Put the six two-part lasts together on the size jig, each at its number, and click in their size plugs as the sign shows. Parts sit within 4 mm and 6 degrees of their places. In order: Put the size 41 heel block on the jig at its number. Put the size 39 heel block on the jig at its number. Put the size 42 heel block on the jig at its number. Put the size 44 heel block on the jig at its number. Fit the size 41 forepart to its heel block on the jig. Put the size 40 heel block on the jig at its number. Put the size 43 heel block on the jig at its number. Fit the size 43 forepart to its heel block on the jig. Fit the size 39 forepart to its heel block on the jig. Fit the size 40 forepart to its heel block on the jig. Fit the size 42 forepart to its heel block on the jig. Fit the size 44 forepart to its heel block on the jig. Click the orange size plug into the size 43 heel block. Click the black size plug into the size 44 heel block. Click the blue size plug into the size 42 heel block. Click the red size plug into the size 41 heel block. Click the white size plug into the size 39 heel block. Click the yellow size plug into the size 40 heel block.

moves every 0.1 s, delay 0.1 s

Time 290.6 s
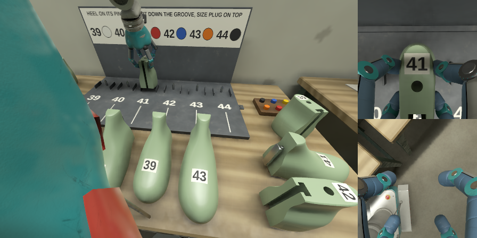C544 R614527213526595518486522404065t500460623i539500623m500539623r461500623e608455135 L468551380503594535578476558043t500527622i528500622m500471623r472500622e409462342 E551543

L499503499
L499503500
L500502500t500473486i462499476m501540473r539499474
L500500499i462499476m501540473r539499474
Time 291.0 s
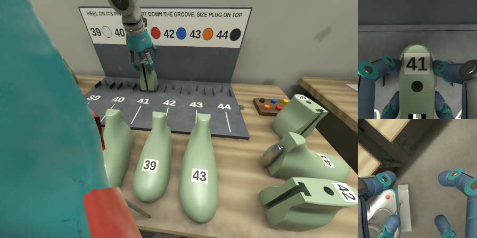C544 R614527213526595518486522404065t500460623i539500623m500539623r461500623e608455135 L468553380503594535578476558043t500527622i528500622m500471623r472500622e409464342 E551543

Li462499476m501540473r539499474
Li462499476m501540473r539499474
Li462499476m501540473r539499474
L500499500t500479490i469499484m501532482r532499483
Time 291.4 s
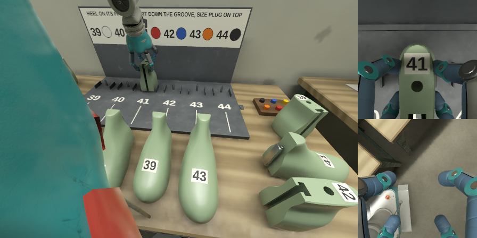C544 R614527213526595518486522404065t500460623i539500623m500539623r461500623e608455135 L468554380503594535578476558043t500527622i528500622m500471623r472500622e409464342 E551543

Lt500493497i488500496m500512496r512500496
Lt500501500i501500500m500499500r499500500
Lt500502500i502500500m500498500r498500500
Lt500503500i503500500m500498500r497500500
